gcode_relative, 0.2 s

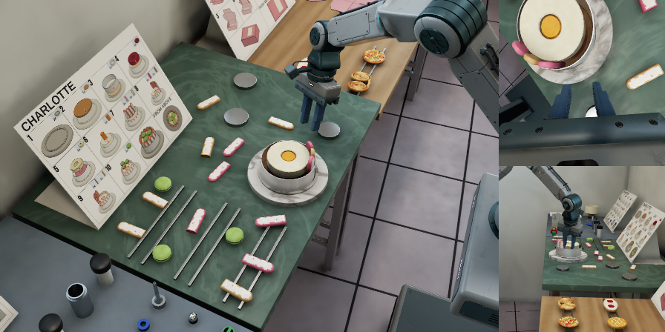R 592 -108 96, 3 30 -95, 84 -53 -14, 31. Base. Camera 319 898 1065, 27 -62 -74, -92 -39 -1

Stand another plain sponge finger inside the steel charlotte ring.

G91 G1 X21.2 Y-23.2 Z-24.0 A-9.2 B0.7 C3.0 S31.4
